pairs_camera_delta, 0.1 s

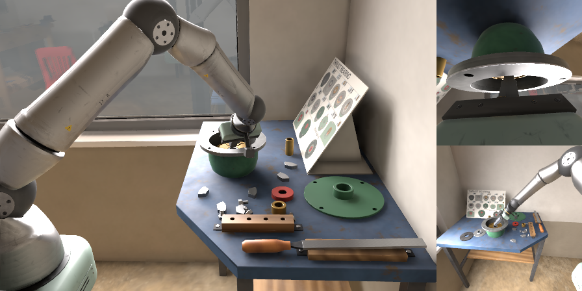R 46 -7 1129, -16 37 91, -96 16 -24, 0. Camera 553, -5 -91 -41

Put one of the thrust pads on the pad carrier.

position x=-6 y=-16 z=-21 rotation rx=-3.7 ry=+1.4 rz=+2.2 grip=+10
